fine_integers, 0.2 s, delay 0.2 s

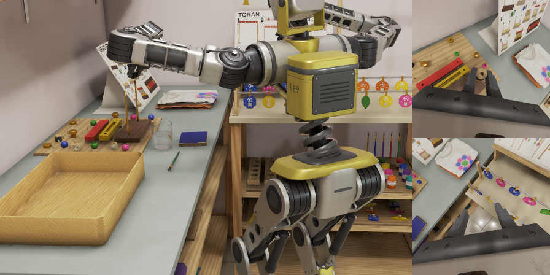R 457 -176 235, 56 19 -81, 33 -94 0, 60. L 552 355 203, 67 14 -73, 20 -98 0, 20. Base. Camera -1351 894 591, 88 -37 -31, -40 -92 -4
45695,-17578,23506,-28532,-4812,-9323,5987,55194,35479,20287,-28368,-2896,-11241,2042,0,0,0

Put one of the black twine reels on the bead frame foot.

45711,-17588,23494,-28536,-4807,-9322,5987,54327,35379,17881,-28375,-2893,-11212,100,0,-1,-4
